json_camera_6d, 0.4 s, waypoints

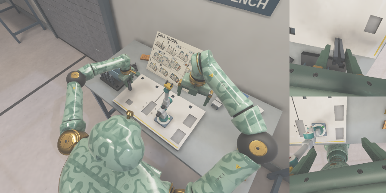R 212 6 701, 7 57 82, 87 37 -33, 110. L -111 -91 1100, 6 57 82, -65 65 -40, 36. Base. Camera 909, -7 -57 -82
{"right": {"position": [0.212, 0.006, 0.701], "rotation": [0.490, -0.732, 0.474, 0.869, 0.368, -0.330], "gripper": 0.110}, "left": {"position": [-0.111, -0.091, 1.100], "rotation": [0.761, 0.502, -0.410, -0.645, 0.648, -0.405], "gripper": 0.036}, "base": [0.000, 0.000, 0.000]}

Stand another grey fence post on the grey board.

{"right": {"position": [0.212, 0.007, 0.701], "rotation": [0.490, -0.732, 0.473, 0.869, 0.368, -0.330], "gripper": 0.110}, "left": {"position": [-0.133, -0.134, 1.053], "rotation": [0.764, 0.536, -0.359, -0.645, 0.648, -0.405], "gripper": 0.036}, "base": [0.000, 0.000, 0.000]}
